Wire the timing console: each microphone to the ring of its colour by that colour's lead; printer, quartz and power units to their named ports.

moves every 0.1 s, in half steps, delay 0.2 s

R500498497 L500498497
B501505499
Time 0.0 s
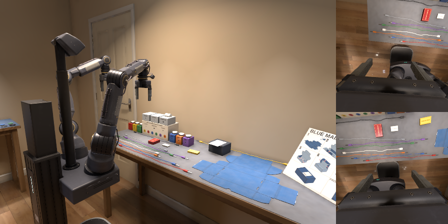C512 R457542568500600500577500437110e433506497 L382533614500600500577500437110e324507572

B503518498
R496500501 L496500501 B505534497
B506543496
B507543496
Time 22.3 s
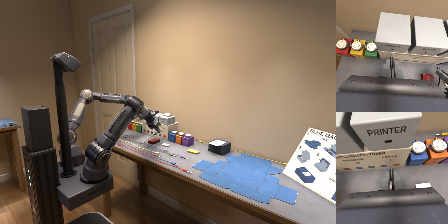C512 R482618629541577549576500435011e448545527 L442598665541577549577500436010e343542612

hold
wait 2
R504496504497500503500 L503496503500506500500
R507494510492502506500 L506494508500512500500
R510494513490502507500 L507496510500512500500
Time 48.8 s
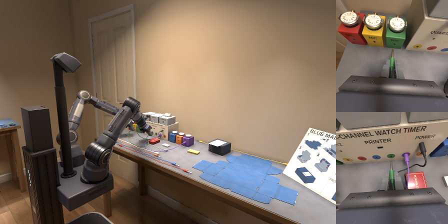C512 R464628640541577549576500435012e441548541 L419628677540577550577500437012e334545617

L500498497
hold
hold
L500498497
L501498496
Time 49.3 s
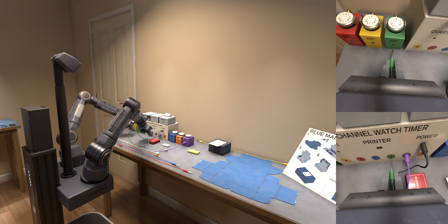C512 R464629640542577549576500435012e442548541 L420629677541577549576500435012e334545618

hold
hold
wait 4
R507498507500498500500 L507498507
R514498514 L514498514
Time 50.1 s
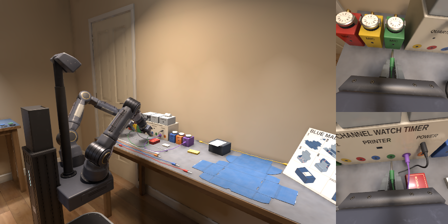C512 R464629640542577549576500435012e442548541 L420629677541577549576500435012e335545618

R516498515500498500500 L516498515
R513496513 L513498515
R514496517 L514496517501500499500
R519498521501500499500 L517498520
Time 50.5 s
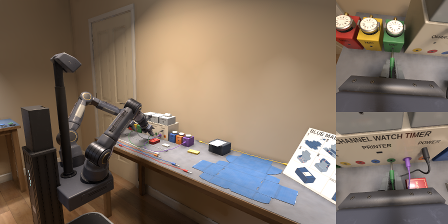C512 R467629643541577549577500436012e443550543 L423629680541577549576500435012e336547620

R522498524504500499500 L520498522501500499500
R522498524 L522498524
R523498528 L523498525503500497500e516524518
R526498531503500497500 L524498526e514524517
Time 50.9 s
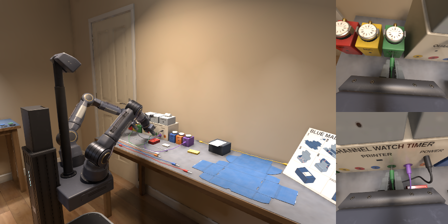C512 R470629647541577549577500436012e444553545 L426629684542577549576500435012e339550622

R523498525 L519498521e512516511
Le509508506
hold
hold
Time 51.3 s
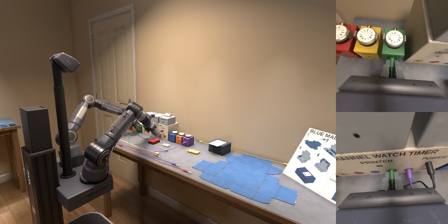C512 R472629649541577548577499436012e445557548 L428629686541577549576500435012e340554625

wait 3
R506496506 L506498506503500497500
R500496497503500500500 L500498497
R499496496 L499498496501500499500
hold
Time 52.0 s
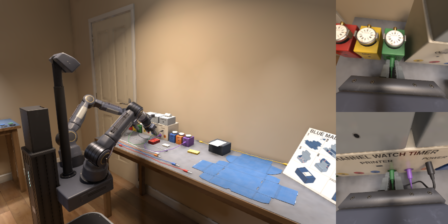C512 R472629649541577549577500436012e445556547 L428629686541577548576500435012e340553625

R500496497501500499500
hold
R500496497501500499512 L500496497500500500512
hold
hold
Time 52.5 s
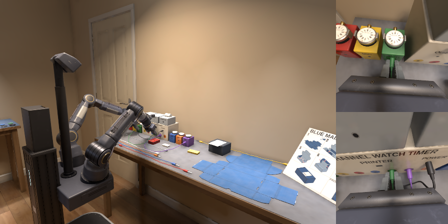C512 R472629649541577549577500436012e445555547 L428629686541577549576500436012e340552624

hold
R497500497
L499500499
R496498496 L497498497
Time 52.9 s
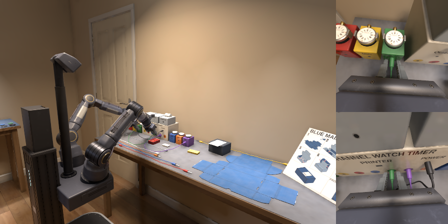C512 R472629649541577550577500436024e445555546 L428629686541577549576500436024e340552624

R488484483500506500500 L487486487501496499500
R478468471500512500500 L476472474503490500500
R468450458500518500500 L461460460503480500500
R467438451500526500500e473460474 L450456454501474501500
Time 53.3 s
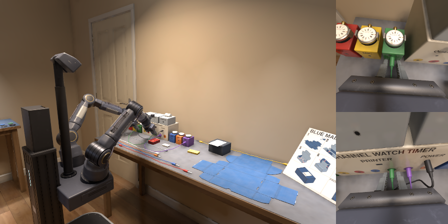C512 R471628648542577549576500435024e444554546 L427628685541577549577500436024e339551623

R472426451500534500500 L443464459503468500500e481460454
R484428454500536500500 L444482468503464500500
R496446443500538500500 L444494474501462501500
R509468422500540500500 L444494477501462501500
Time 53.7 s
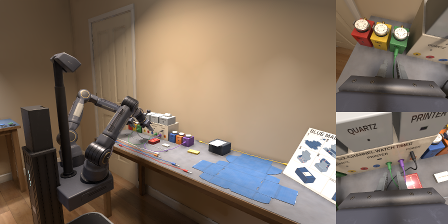C512 R465616639550576541564500423024e438545540 L418620677532576557587501451024e335541613

R515494404499540501500 L444496480503462500500
R521508392500540500500 L447498480503462500500
R522516388500538500500 L447498477503462500500
R522516388500540500500 L446498475504462501500
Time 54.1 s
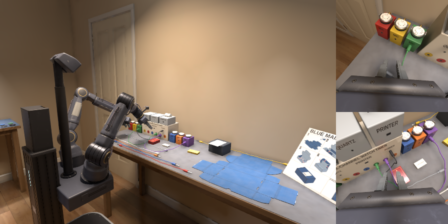C512 R466609623559577526540500408024e433539534 L406619672515575565597501476024e334537607

R520516399497540500500 L447498477504464501500
R517514405497540500500 L446498478501462501500
R513512418500538500500 L444498477501462501500
R513510423500540500500 L443498475503462500500
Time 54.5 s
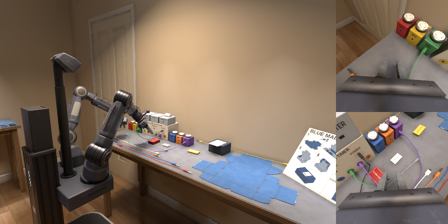C512 R470612601564577508512500401024e432535525 L395619668496573568600502503024e335535603

R512510430500540500500 L446500475503462500500
R512510430500540500500 L446500475503462500500
R510512429500538500500 L447500474503462500500
R510512423500538500503 L447498474503462500503
